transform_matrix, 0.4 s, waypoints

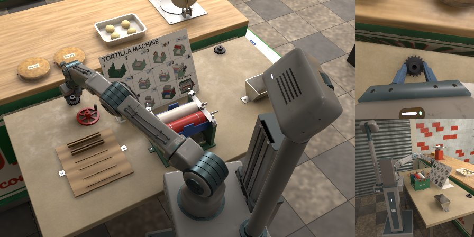R 480 -648 847, 15 -27 -95, -87 -49 0, 44. Base. Camera 317 586 2103, -17 -62 -76, -98 21 4
matrix: 0.467 -0.870 0.155 0.480 -0.827 -0.492 -0.272 -0.648 0.313 -0.001 -0.950 0.847; gripper: 0.044
base: 0.000 0.000 0.000

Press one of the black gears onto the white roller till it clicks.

matrix: 0.467 -0.870 0.155 0.481 -0.827 -0.492 -0.272 -0.648 0.313 -0.001 -0.950 0.846; gripper: 0.000
